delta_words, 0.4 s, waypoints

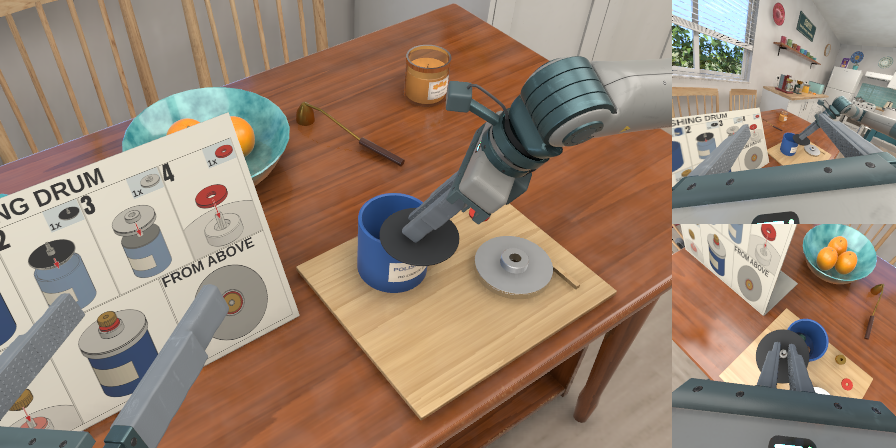R 99 618 608, -48 86 20, 38 0 92, 15. L -152 400 305, 30 9 95, 89 -37 -25, 128. Camera 786, -1 71 70, 100 1 0

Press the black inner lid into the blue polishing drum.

R left 23 down 13 away 67 tipaway 1 cw 5 tipleft 1 close 15 L right 0 tipaway 0
